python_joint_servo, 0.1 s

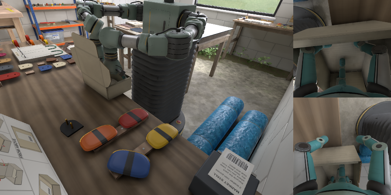R joints 93 22 -98 99 -122 105 78, 486 -79 835, 0 -7 -100, -83 56 -4, 79, tips 0 -48 147, 42 24 147, -41 23 146. L joints 88 25 -93 96 -125 103 65, 509 91 817, 1 -1 -100, 89 45 1, 65, tips 0 42 146, 33 -19 145, -36 -20 146. Torso joints 262. Base. Camera 865 664 1242, -59 -55 -59, -71 70 6
right.servo_j([1.631, 0.378, -1.705, 1.725, -2.135, 1.841, 1.353])
right.gripper.move(0.079)
right.move_thumb(0.000, -0.048, 0.147)
right.move_index(0.042, 0.024, 0.147)
right.move_middle(-0.041, 0.023, 0.146)
left.servo_j([1.538, 0.444, -1.626, 1.676, -2.176, 1.794, 1.138])
left.gripper.move(0.065)
left.move_thumb(0.000, 0.042, 0.146)
left.move_index(0.033, -0.019, 0.145)
left.move_middle(-0.036, -0.020, 0.146)
torso.move(0.262)
base.move(0.000, 0.000, 0.000)

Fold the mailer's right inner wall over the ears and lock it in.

right.servo_j([1.643, 0.357, -1.748, 1.696, -2.132, 1.829, 1.229])
right.gripper.move(0.078)
right.move_middle(-0.036, 0.022, 0.146)
left.servo_j([1.513, 0.448, -1.633, 1.675, -2.180, 1.778, 1.139])
left.gripper.move(0.077)
left.move_thumb(0.000, 0.043, 0.146)
left.move_index(0.045, -0.026, 0.149)
left.move_middle(-0.038, -0.024, 0.148)
